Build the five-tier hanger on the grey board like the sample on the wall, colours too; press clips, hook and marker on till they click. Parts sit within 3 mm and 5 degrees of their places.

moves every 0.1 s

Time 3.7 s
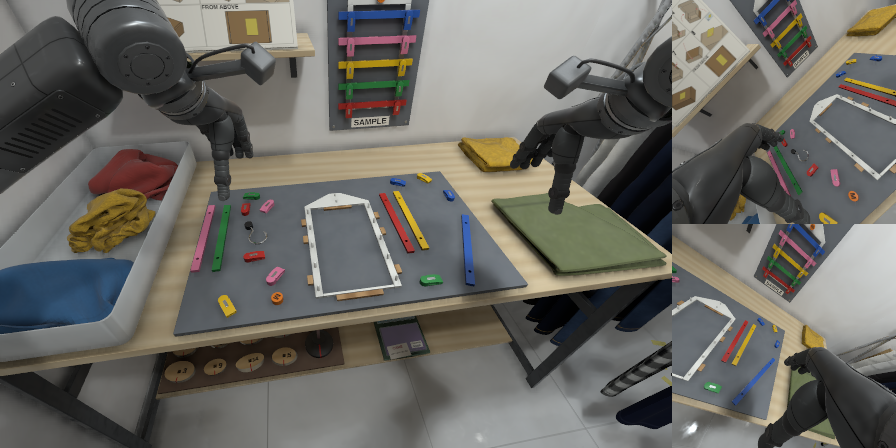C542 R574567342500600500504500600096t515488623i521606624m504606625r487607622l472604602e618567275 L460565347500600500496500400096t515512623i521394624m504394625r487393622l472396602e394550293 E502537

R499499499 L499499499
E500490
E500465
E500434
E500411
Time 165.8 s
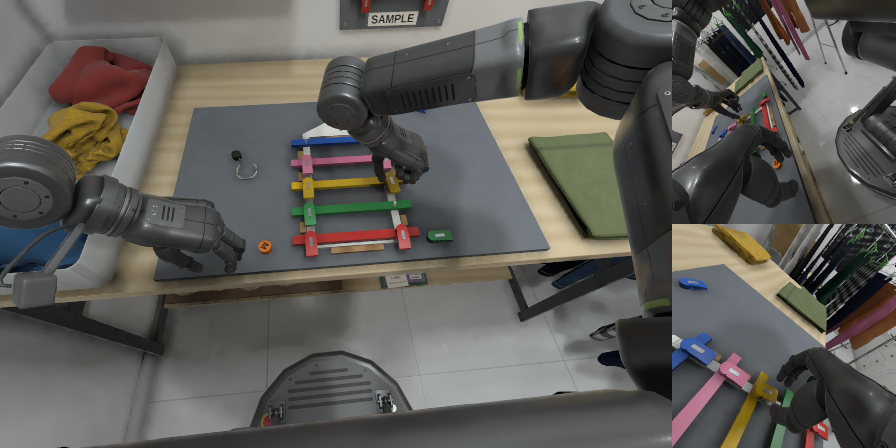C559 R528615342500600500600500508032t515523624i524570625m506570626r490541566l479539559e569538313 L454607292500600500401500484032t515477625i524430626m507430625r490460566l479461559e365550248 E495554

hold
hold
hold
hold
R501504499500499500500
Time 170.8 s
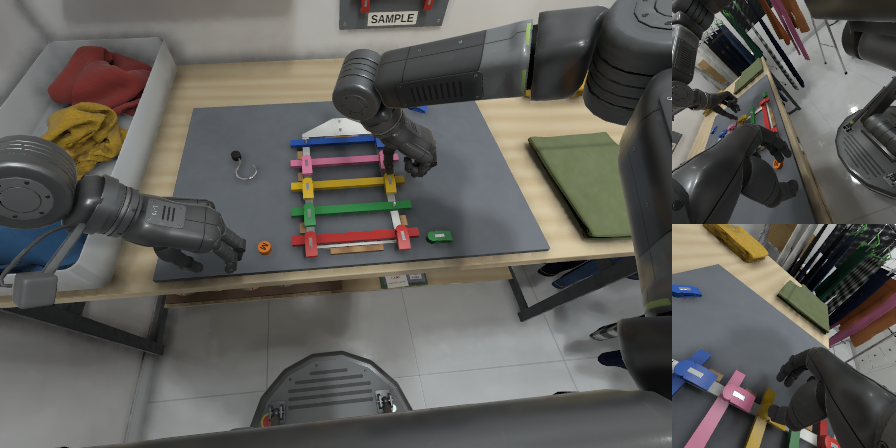C559 R533617348499600500600501506034t516521626i524570625m506570626r490541566l479539559e572540313 L453607292500600500401500484032t515477625i524430626m507430625r490460566l479461559e365550248 E495554

R490487489500475499500t499502499e504483496
R487489487500466499500t499502499
R485493486500460500500
R484495485500458500500
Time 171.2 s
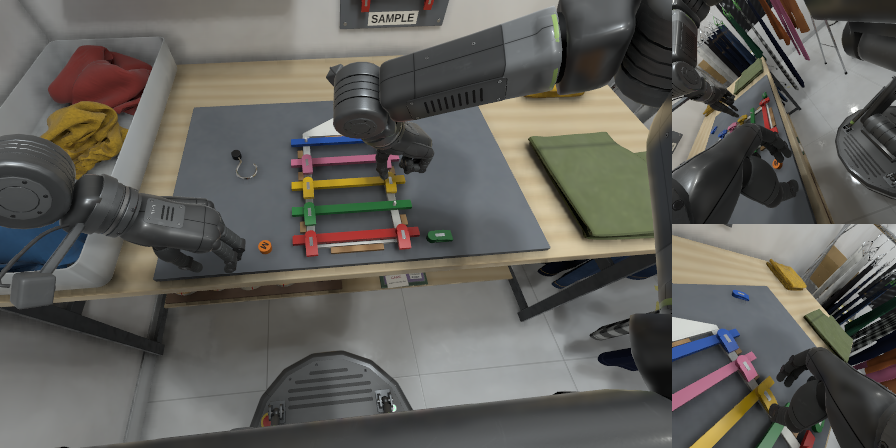C559 R529613344500600500589500545032t515523625i524570625m506570626r490541566l479539559e575533311 L454607292500600500401500484032t515477625i524430626m507430625r490460566l479461559e365550248 E495554

R484497484500457500500e513487493
R485497485500459500500
R486497485500462500500
R488497488500469500500
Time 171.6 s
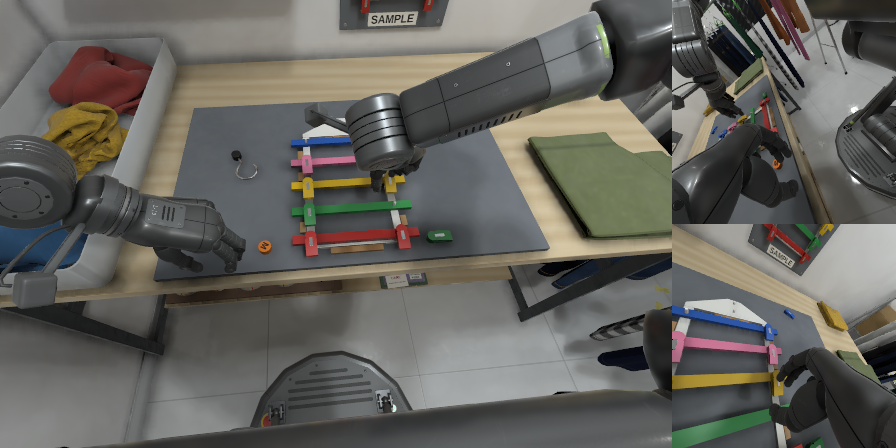C559 R522612338500600500550500586032t515523625i524570625m506570626r490541566l479539559e580530309 L454607292500600500401500484032t515477625i524430626m507430625r490460566l479461559e365550249 E495554

R492498492500478500500
R496498495500488501500
R499499498500495501500
hold
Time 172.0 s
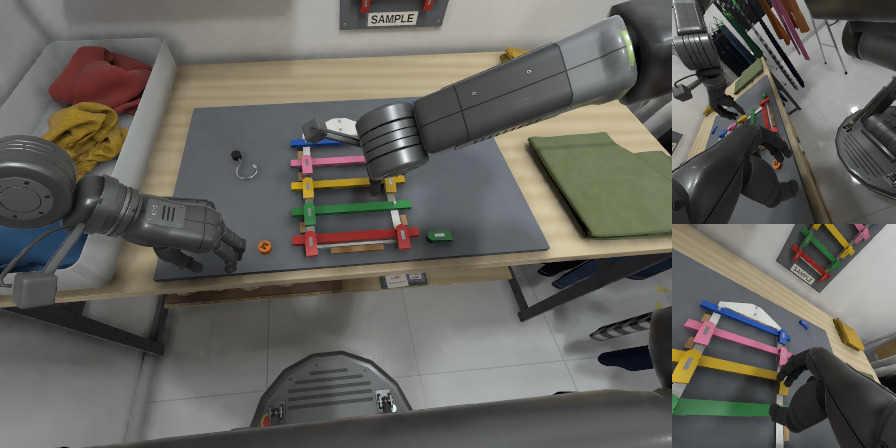C559 R520612336500600500530500595032t515523625i524570625m506570626r490541566l479539559e583529307 L453607292500600500401500484032t515477625i524430626m507430625r490460566l479461559e365550249 E495554

hold
R501499499
B500499499
B502493495
B506481487
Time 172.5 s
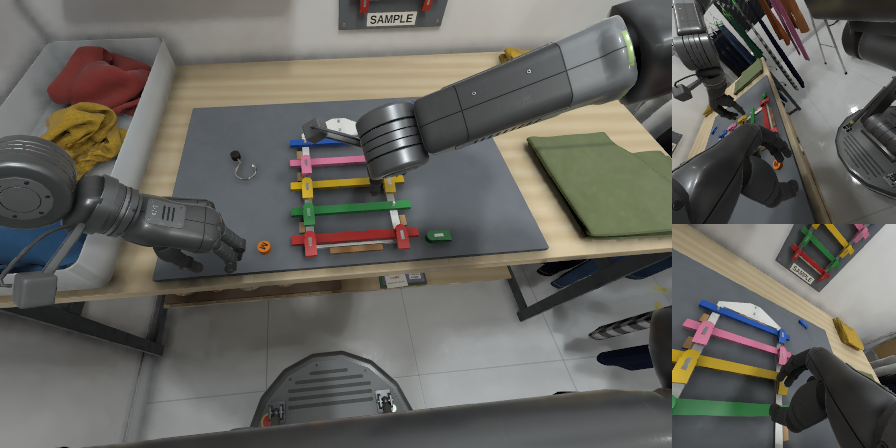C559 R520612336500600500530500595032t515523625i524570625m506570626r490541566l479539559e584529308 L454607292500600500401500484032t515477625i524430626m507430625r490460566l479461559e366550249 E495554

B509467477
B512455469
B515446463
B516440460
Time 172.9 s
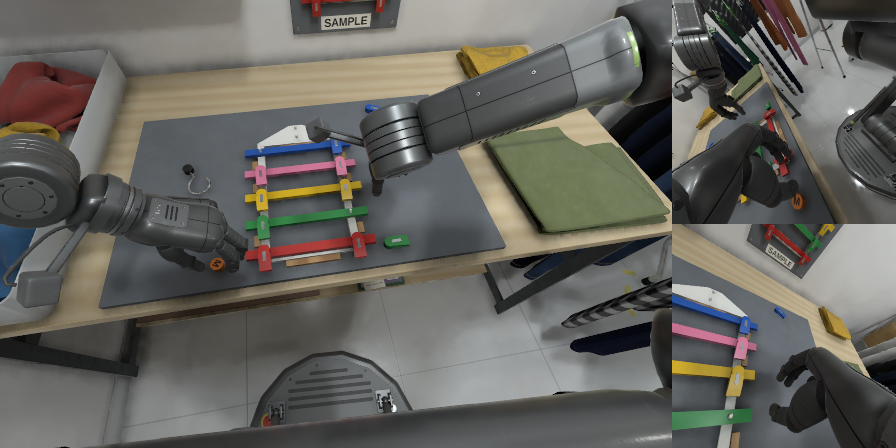C559 R521612336500600500531500595032t515523625i524570625m506570626r490541566l479539559e590529307 L455607292500600500401500484032t515477625i524430626m507430625r490460566l479461559e370550253 E495554

B516439458
B515442460
B513449464
B511458471
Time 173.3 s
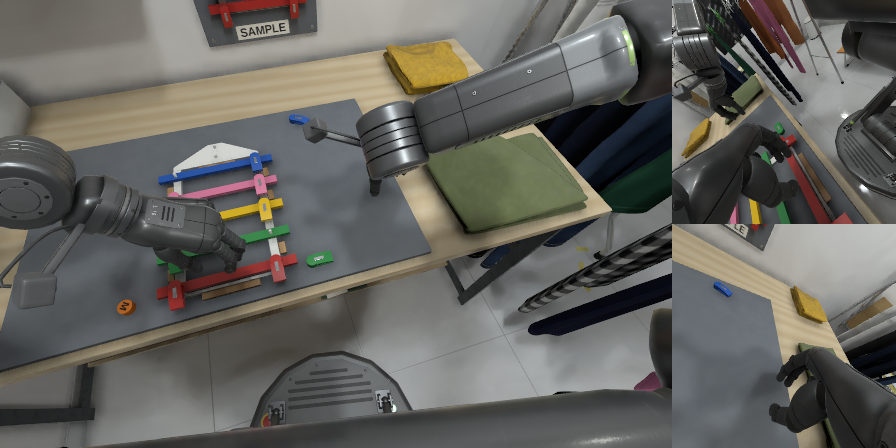C559 R519612336500600500530500595032t515523625i524570625m506570626r490541566l479539559e582529306 L453607291500600499401500484032t515477625i524430626m507430625r490460566l479461559e364550248 E495554

B509469478
B505483487
hold
hold
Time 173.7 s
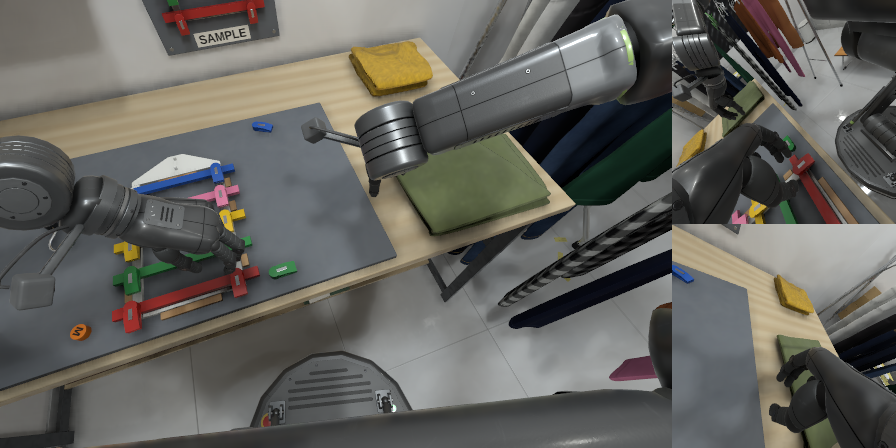C559 R519612336499600500530500595032t515523625i524570625m506570626r490541566l479539559e581529307 L453607291500600500401500484032t515477625i524430626m507430625r490460566l479461559e363550247 E495554

hold
hold
hold
hold
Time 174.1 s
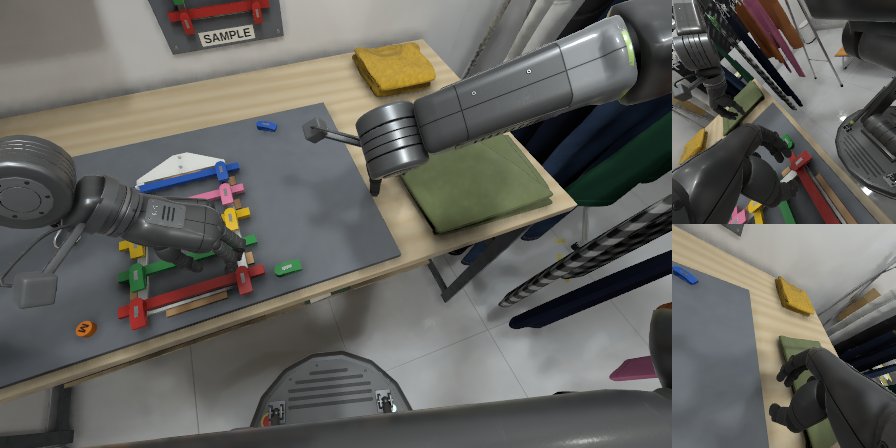C559 R520612336500600500530500595032t515523625i524570625m506570626r490541566l479539559e584529308 L454607292500600500401500484032t515477625i524430626m507430625r490460566l479461559e366550249 E495554

hold
hold
hold
hold
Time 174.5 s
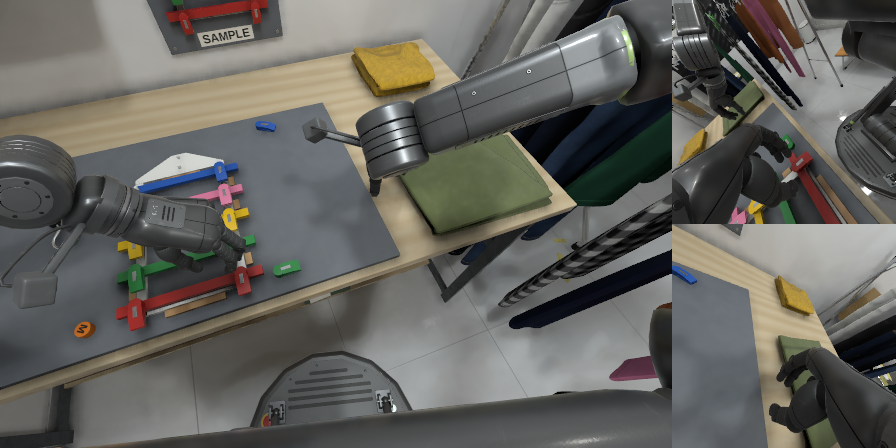C559 R520612336500600500530500595032t515523625i524570625m506570626r490541566l479539559e583529307 L454607292500600500401500484032t515477625i524430626m507430625r490460566l479461559e365550249 E495554

hold
E507497
E529490
E558481
E580474
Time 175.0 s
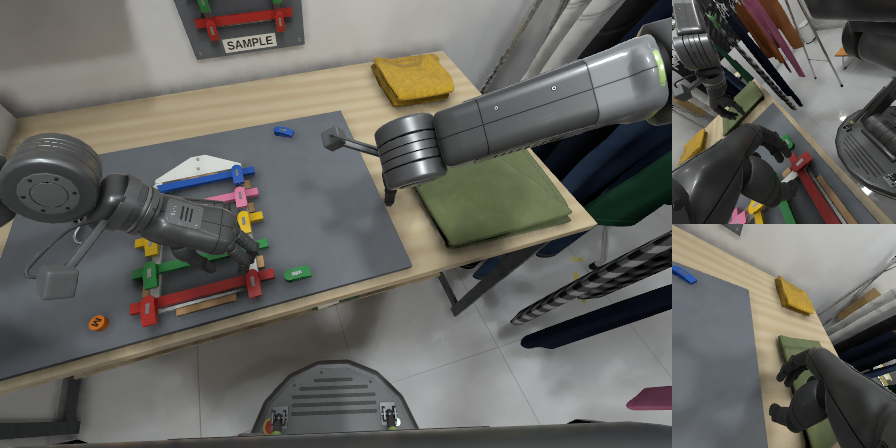C557 R530613333500600500539500592032t515523625i524570625m506570626r490541566l479539559e590530298 L460608295500600500400500494032t515477625i524430626m507430625r490460566l479461559e368550261 E500552

E582473
E562480
hold
hold
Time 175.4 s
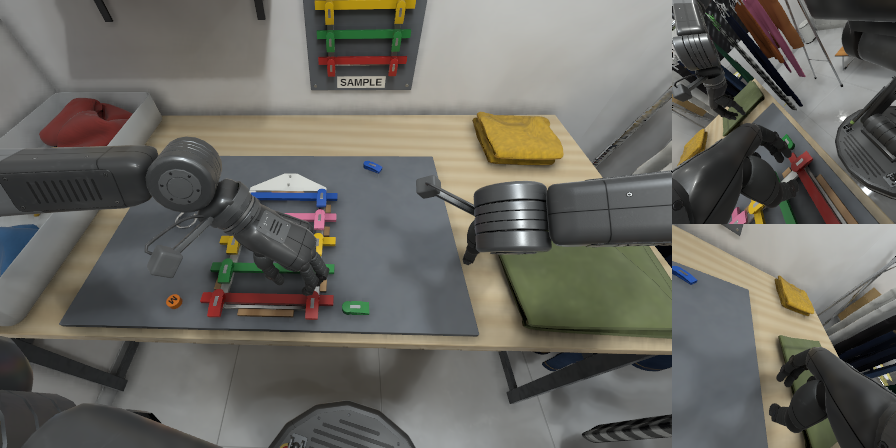C551 R559615319500600500564500577032t515523625i524570625m506570626r490541566l479539559e607532268 L481610303500600500403500523032t515477625i524430626m507430625r490460566l479461559e383553296 E517547

hold
hold
hold
hold
L504499506500497500500
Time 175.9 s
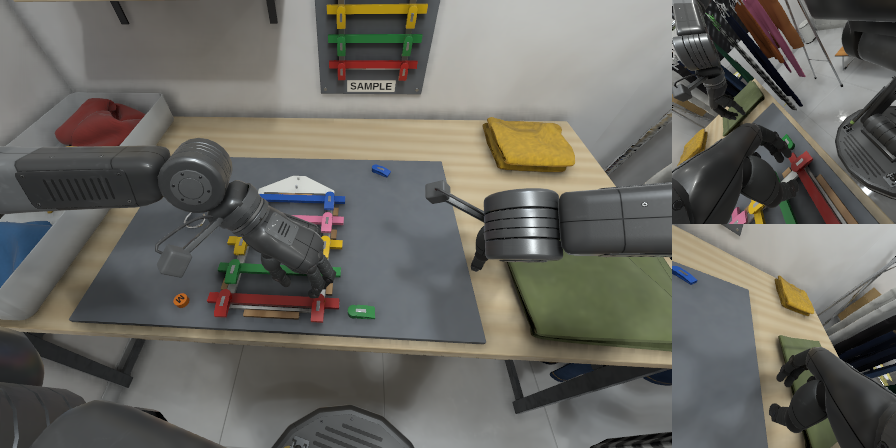C551 R560615318500600500565500576032t515523625i524570625m506570626r490541566l479539559e607532266 L482610303500600500403500524032t515477625i524430626m507430625r490460566l479461559e384553298 E518547

L508500515500494500500
L514502530500488500500
L520503543500483500500
L525503554501479500500e524496523
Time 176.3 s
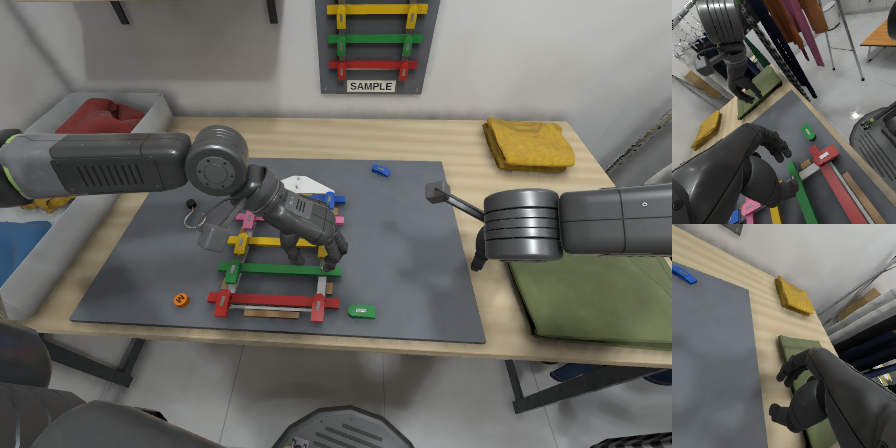C551 R560615318500600500565500576032t515523625i524570625m506570626r490541566l479539559e607532266 L488611317500600499400500506032t515477625i524430626m507430625r490460566l479461559e388553303 E518547

L527504560501477500500e529495525
L528504563501475500500e531496525
L528504562500474500500e535498525
L528503562501475500500e538498524
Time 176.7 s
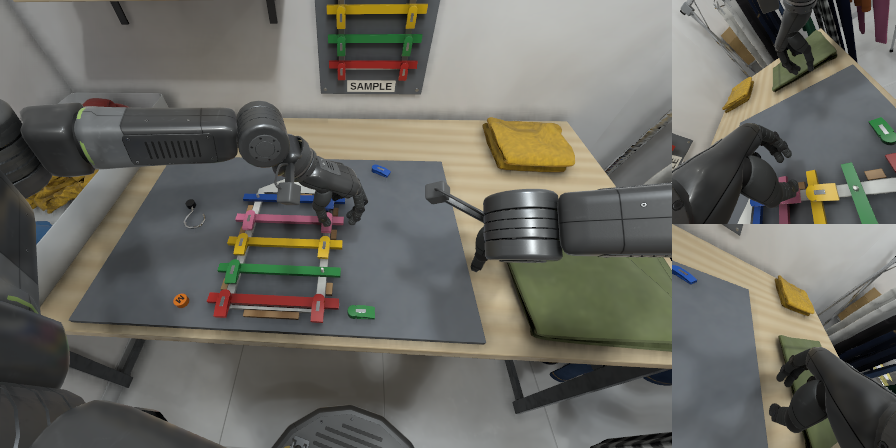C551 R560615318500600500565500576032t515523625i524570625m506570626r490541566l479539559e607532266 L499613342500600499404499472032t515477625i524430626m507430625r490460566l479461559e401551313 E518547

L528503562501475500500e539498522
L528504563501475500500e545500522
L528504563501475500500e547502520
L528504562502475500500e550503517
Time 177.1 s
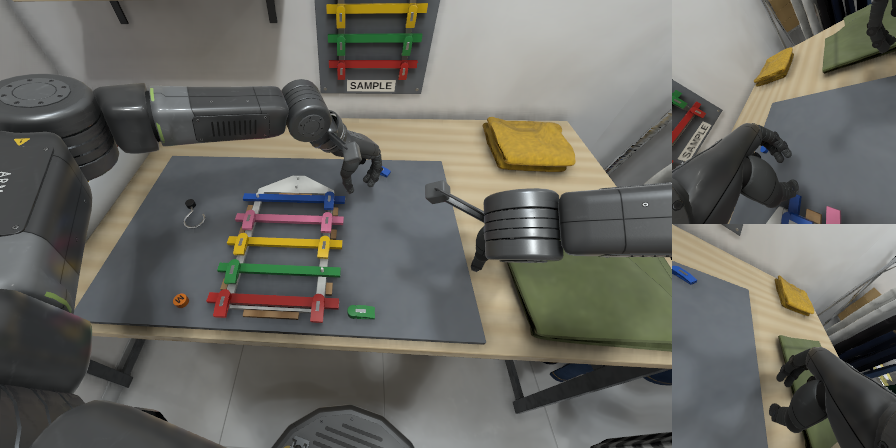C551 R560615318500600500565500576032t515523625i524570625m506570626r490541566l479539559e607532266 L510615367500600499419499441032t515477625i524430626m507430625r490460566l479461559e418551321 E518547

L528504562502475500500e555505515
L526503558501476500500e557506511
L523504551501479500500e555509507
L517507538501484500500e545510503
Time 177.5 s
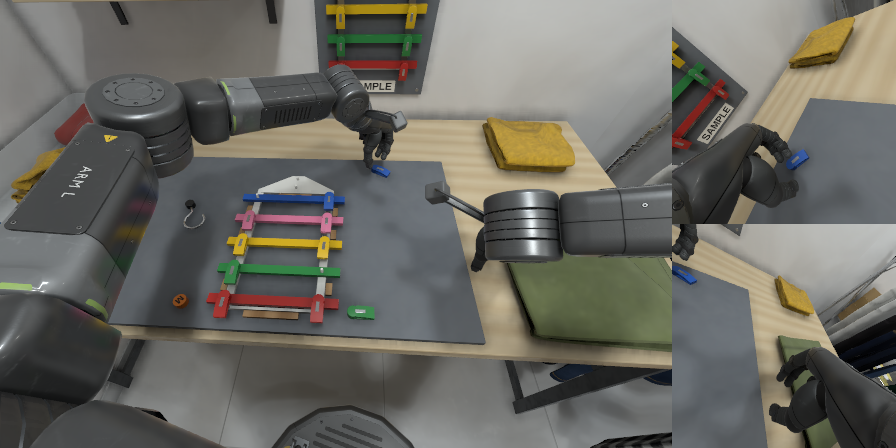C551 R560615317500600500565500576032t515523625i524570625m506570626r490541566l479539559e607532266 L521617390500600499441499419032t515477625i524430626m507430625r490460566l479461559e440553326 E518547

L511510524502490500500
L504509511
L500505503501498500500
L499501500
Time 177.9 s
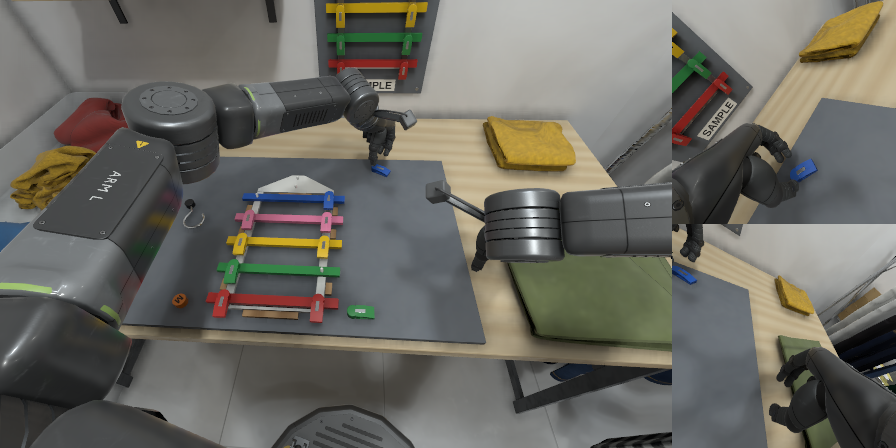C551 R560614317500600500565500576032t515523625i524570625m506570626r490541566l479539559e607532266 L522620394500600500446500416032t515477625i524430626m507430625r490460566l479461559e448556326 E518547

hold
hold
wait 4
L500498498
hold
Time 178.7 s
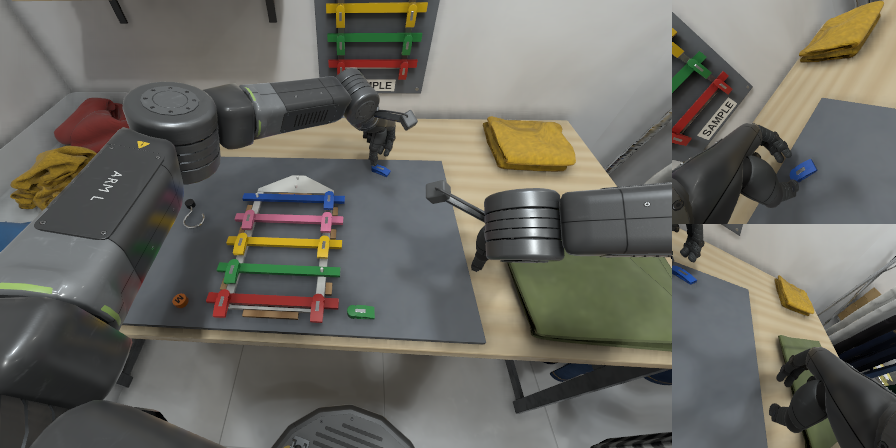C551 R560614317500600500565500576032t515523625i524570625m506570626r490541566l479539559e607532266 L523620394500600500447500415032t515477625i524430626m507430625r490460566l479461559e448556326 E518547

hold
L499499499
hold
R499499499500499500500 L500500499
R497499498500495500500 L500505499
R494499497500488500500 L500511499500501500500
R488500495500477500500 L500516499
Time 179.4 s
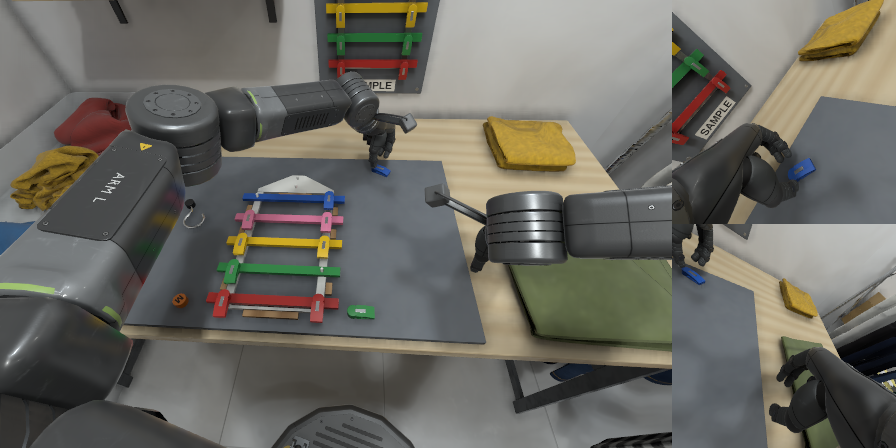C551 R559615317500600500559500580032t515523625i524570625m506570626r490541566l479539559e608532265 L523623394500600500446500416032t515477625i524430626m507430625r490460566l479461559e449558326 E518547

R483500494500466500500e511497487 L500517499t500495500i500504500m499503500
R479500492500458500500e515498483 L500514498t500493500i500507500m499505500
R477499491500454500500e513498483 L499509498t500493500m500505500
R476500491500452501500e513497483 L499503499t500494500i500507500m500505500
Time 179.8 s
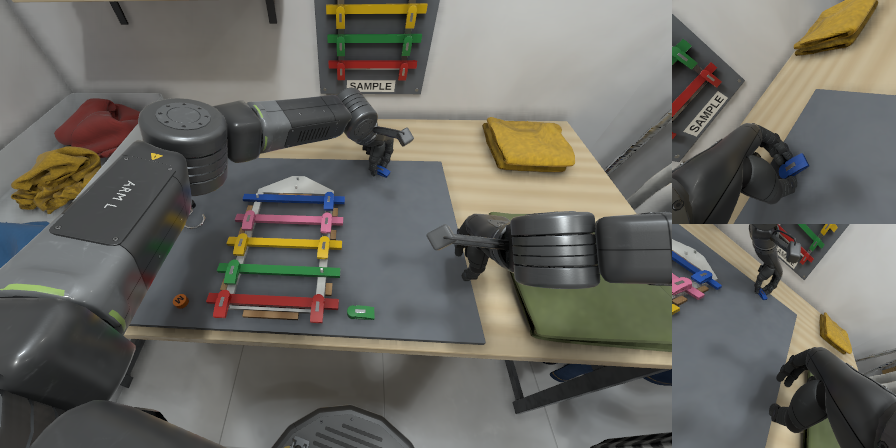C551 R551615315501600500509500600032t515523625i524570625m506570626r490541566l479539559e613532259 L523629394500600500446500416021t515471625i524436626m506434625r490460566l479461559e450561326 E518547

R476500491500452501500e511500486 Lt500494500i500507500m500505500
R475501491500451501500e504497493 Lt500498499i500502499m500505500
R476501492500453500500e491485503 Lt501496499i499504499m500501500
R480499494500462501500e482474508 Lt501489497i499506498m500503498r500500499l500500499
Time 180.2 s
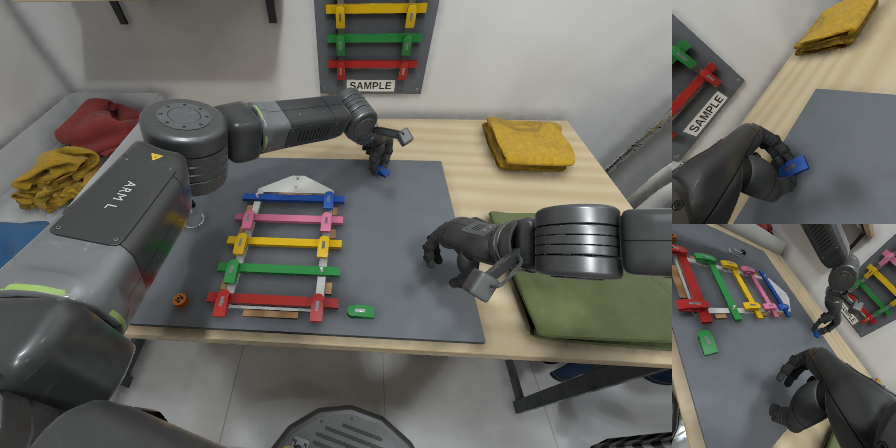C551 R541616311501600500444501583032t515523625i524570625m506570626r490541566l479539559e613528257 L522629395500600500446500416018t514471625i524438626m506437626r490460566l479461559e450562326 E518547

R485498495500472501500e479476510 L499500499t502482495i498509498m500506497r500500497l500500497
R488499496500477500500e486489509 Lt502478493i498511497m500508497l501500497
R488500497501477500500e501511506 Lr500500497
R486501496500474500500e516540504 L500497499i498511496m499508497r500500497l501499498
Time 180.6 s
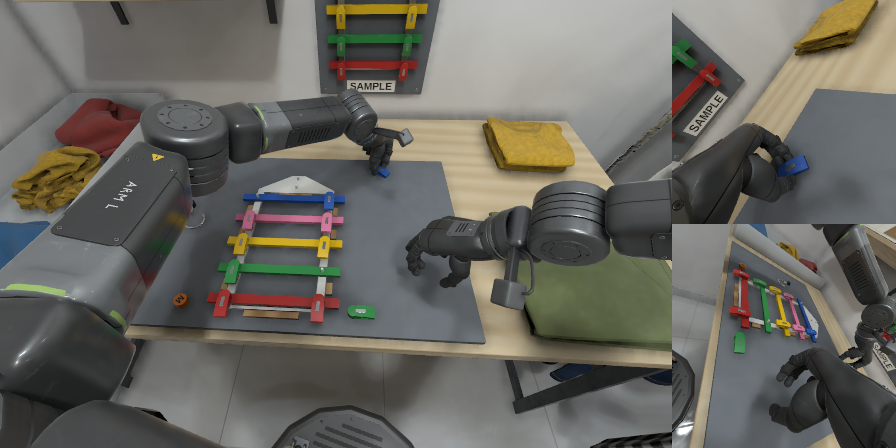C551 R536616310501600500419500558032t515523625i524570625m506570626r490541566l479539559e609524260 L523629395500600500446500416016t514469625i524439626m507437625r491460563l479461556e450562326 E518547

R484500494500468500500e517557506 L500493499l501499498
R483500492500463501500 L499488499r500500497l500500498
R480499492500458501500 L492480497500503500500r500500497l500500498
R476500491500454500500 L482476493500507500500
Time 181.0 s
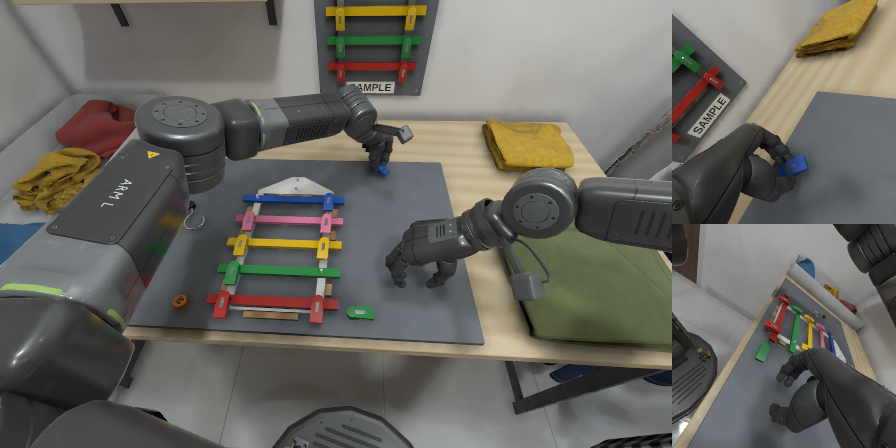C551 R529617308500600500401500513032t515523625i524570625m506570626r490541566l479539559e612545264 L522626394500600500445500417016t514469625i524439626m506437625r491460559l479460554e448560326 E518547

R474500491500452500500e471525532 L465476487500514500500t504480493r499499497l500499498
R474501491500451500500e464518534 L450483481500520500500
R474500491500451500500e458514534 L437490477500526500500
R475500491500451500500e453511532 L433495475499528499500r500499499l500499499
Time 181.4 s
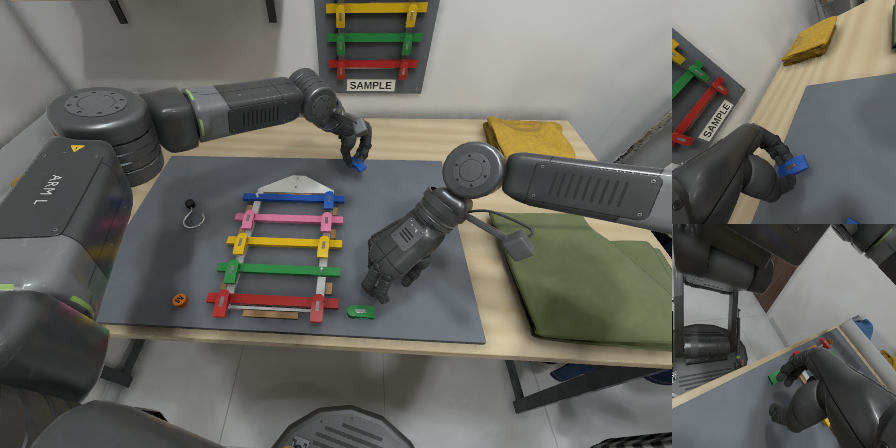C551 R520617304500600500411500455032t515523625i524570625m506570626r490541566l479539559e599552277 L507619389499600501429500430016t515468625i524438626m506437626r490459557l479459552e425557323 E518547

R476500491500452500500e449508529 L431498474499529500500
R477501491500452500500e446506526 L430499474499530500500
R479501492500455500500e448504521 L431499474500530500500t502481494r500498499
R481501493501459500500 L431499474499530500500
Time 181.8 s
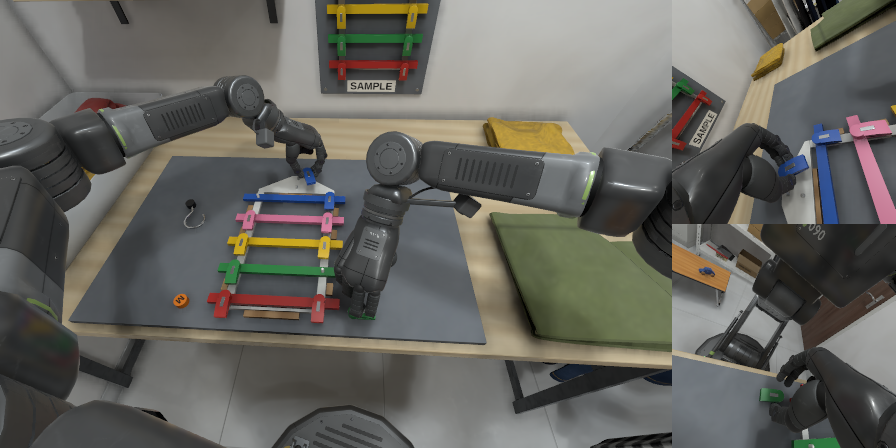C551 R510617301500600499465499407032t515523625i524570625m506570626r490541566l479539559e579555287 L477618378500600501405500468016t515468625i524438626m506437626r490458556l478458551e404560314 E518547

R486506494501470500500 L436499475499528500500
R492511496500481500500e477517505 L444499478499525500500
R498510498500491500500e489517502 L459502483499519500500
L474505489499512500500
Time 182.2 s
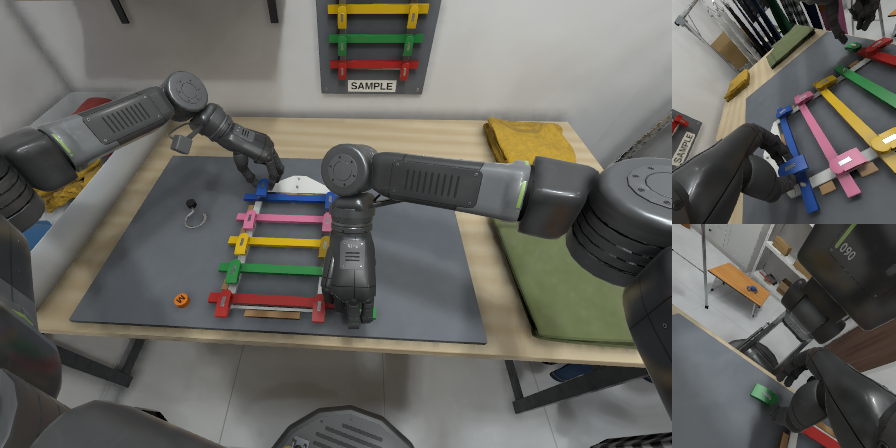C551 R506620300500600500495500400032t515523625i524570625m506570626r490541566l479539559e570560290 L456618370500600501400500499016t514468625i524438626m506437626r490457556l478458551e394562306 E518547

L488507494499506500500
L496507497
L499505498500500501500
hold
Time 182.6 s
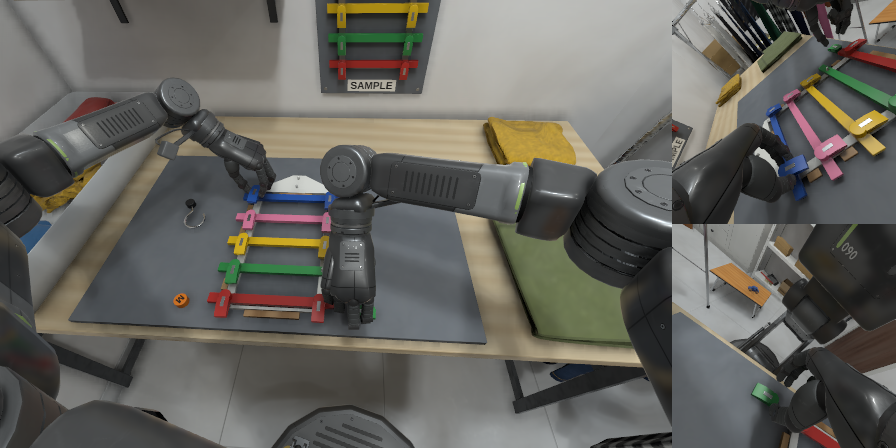C551 R505621300500600500496500400032t515523625i524570625m506570626r490541566l479539559e569560290 L450622368500600500400500506016t514468625i524438626m506437626r490457556l478458551e393563305 E518547

hold
hold
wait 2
L502498499
hold
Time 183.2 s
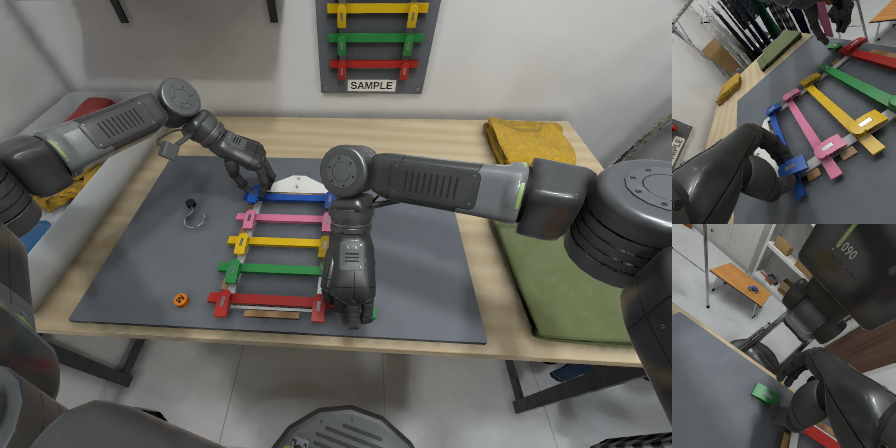C551 R505621300500600500495500400032t515523625i524570625m506570626r490541566l479539559e569560290 L451622368500600500400500506016t514468625i524438626m506437626r490457556l478458551e393563305 E518547

hold
L501499499
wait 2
L500500499500497497500
L499501499500495495500
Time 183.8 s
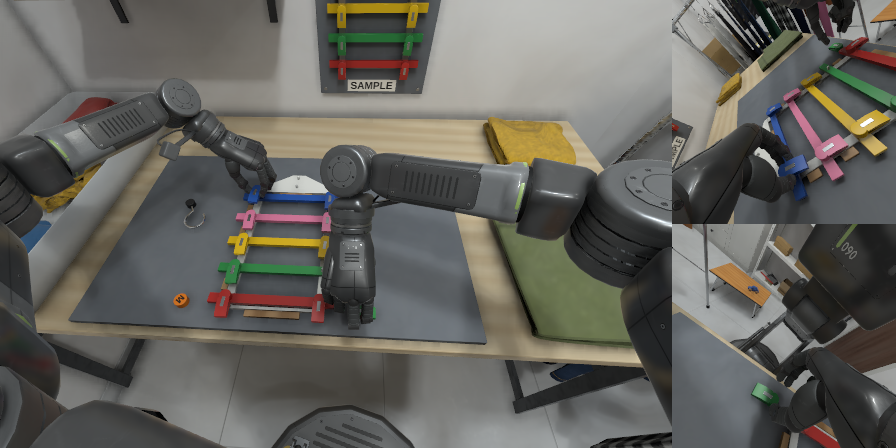C551 R505621300500600500495500400032t515523625i524570625m506570626r490541566l479539559e569560290 L451622368501600500400501505016t514468625i524438626m506437626r490457556l478458551e392563305 E518547

L498501499500495495500
L499500499500496496500
L501502499
L501504499e500500499
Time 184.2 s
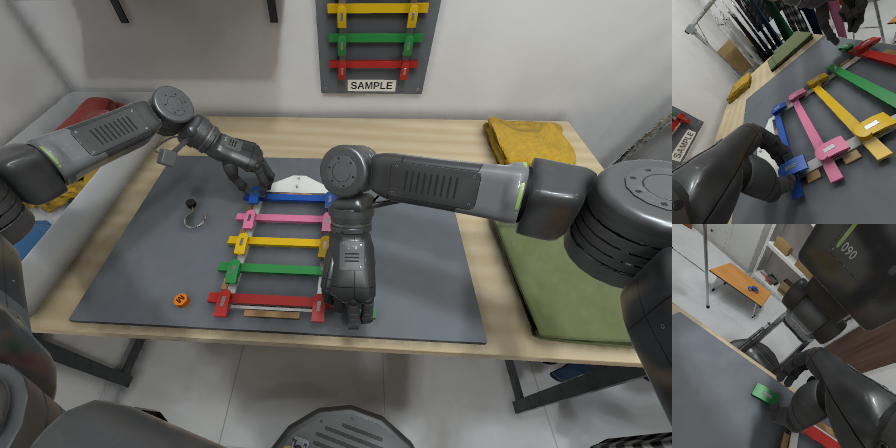C551 R505621300500600500495500400032t515523625i524570625m506570626r490541566l479539559e569560290 L450623369507600500400507499016t514468625i524438626m506437626r490457556l478458551e391565303 E518547

L501504498e501498501
L501502499
L501501499
hold
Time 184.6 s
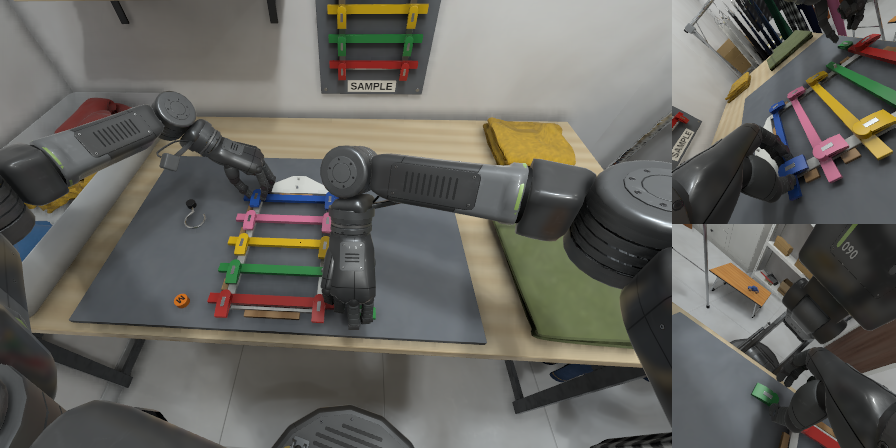C551 R506621300500600500495500400032t515523625i524570625m506570626r490541566l479539559e569560290 L450625369507600500400507499016t514468625i524439626m506437625r490457556l478458551e391564304 E518547

hold
hold
L501498499t501490497i499506498m500505498
L501497499t500499500i500501500m500501500
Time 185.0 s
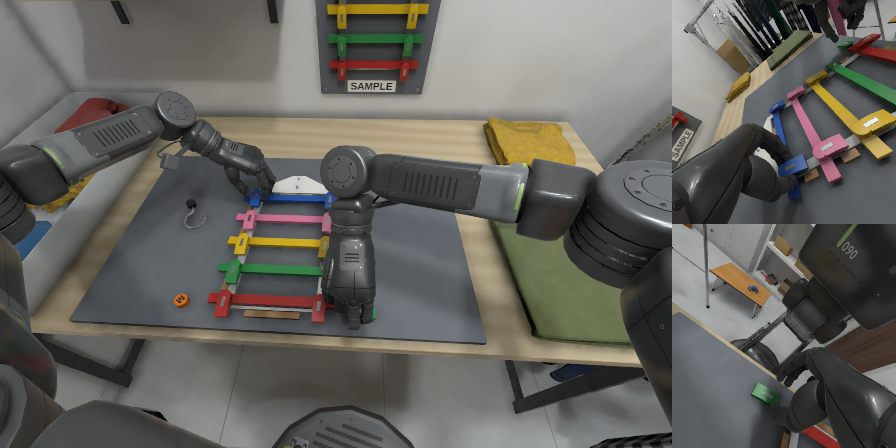C551 R506621300500600500495500400032t515523625i524570625m506570626r490541566l479539559e569560290 L451625369507600500400507499016t514469625i524438626m506437625r490457556l478458551e391564304 E518547

Lt500501500i500499500m500499500
Lt500501500i500498500m500498500
Lt500501500i500497500m500497500
Lt500502500i500497500m500497500
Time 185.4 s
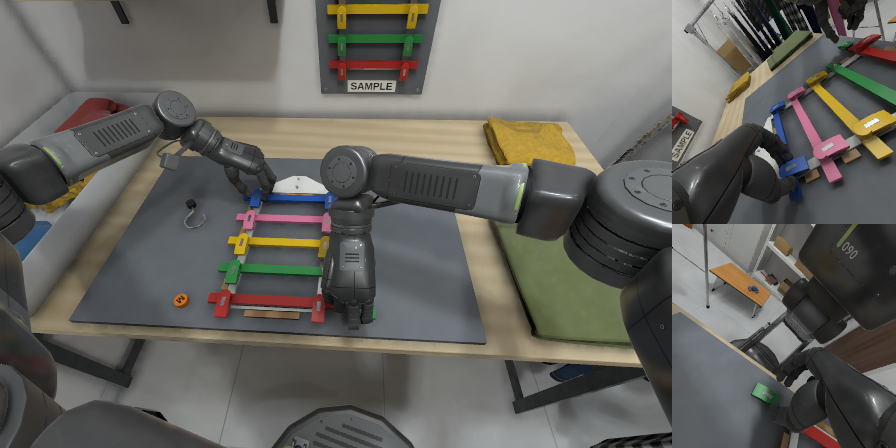C551 R506621300500600500495500400032t515523625i524570625m506570626r490541566l479539559e569560290 L451625369507600500400507499021t514471625i524436626m506435626r490457556l478458551e391564304 E518547

Lt501507500i500492500m500493500r500502504l500500502
Lt501506499i500494499m500495499l500501503
Lr500502507l501503504
Lr500500504l501502505
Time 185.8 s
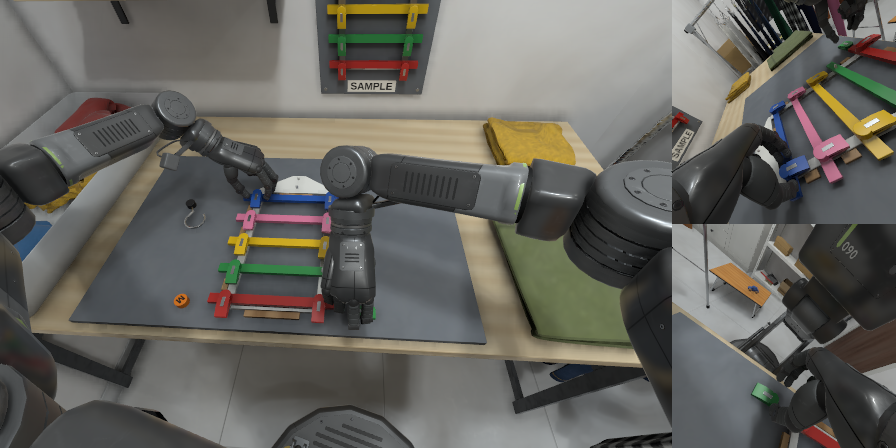C551 R505621300500600500495500400032t515523625i524570625m506570626r490541566l479539559e569560290 L451625369507600500400507499033t515477624i524430625m506429625r490459561l479461555e391564304 E518547

Lr500500504l500500503
L500497498l500500503
L500493498r500500502
L503489499500500501500t500499500r500500502l500500502
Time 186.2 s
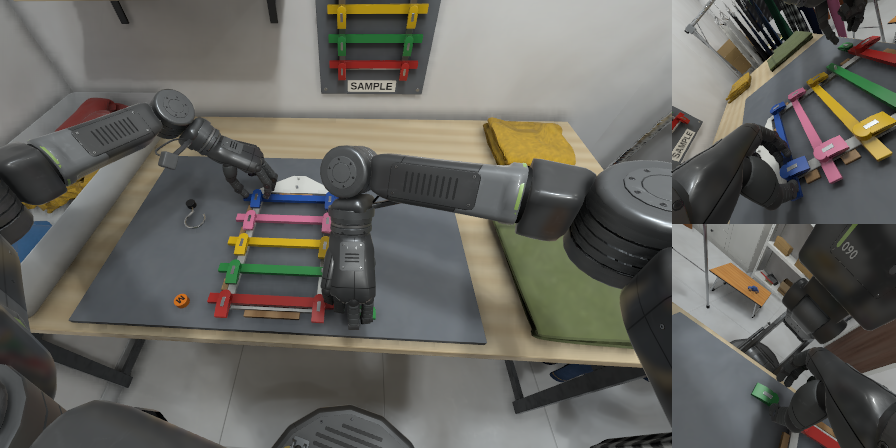C551 R506621300500600500495500400032t515523625i524570625m506570626r490541566l479539559e569560290 L450623368507600500400507499033t515477624i524429625m506429625r490459564l479461558e391564303 E518547

L507488501501500502500
L513490502501500503500r500501501
L518494504500500505500l501500501
L517499504500500505500
